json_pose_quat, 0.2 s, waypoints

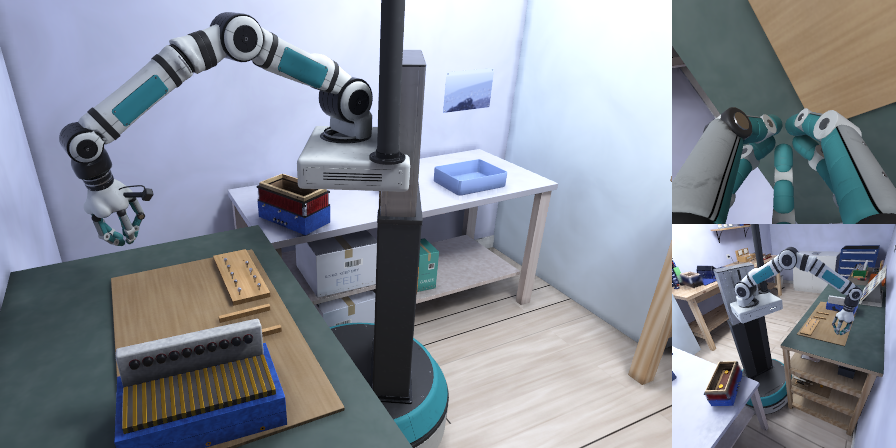R 551 386 961, -7 -23 -97, 81 56 -19, 17, tips 0 -17 147, 15 -5 147, 10 13 146, -10 13 147, -16 -5 147. Base. Camera -60 1386 1510, 10 -89 -44, -99 -11 -1
{"arm": {"position": [0.551, 0.386, 0.961], "rotation": [0.023, 0.453, 0.883, -0.117], "gripper": 0.017, "thumb": [0.000, -0.017, 0.147], "index": [0.015, -0.005, 0.147], "middle": [0.010, 0.013, 0.146], "ring": [-0.010, 0.013, 0.147], "little": [-0.016, -0.005, 0.147]}, "base": [0.000, 0.000, 0.000]}

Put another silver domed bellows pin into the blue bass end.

{"arm": {"position": [0.551, 0.462, 0.965], "rotation": [0.012, 0.472, 0.881, -0.044], "little": [-0.016, -0.006, 0.147]}}
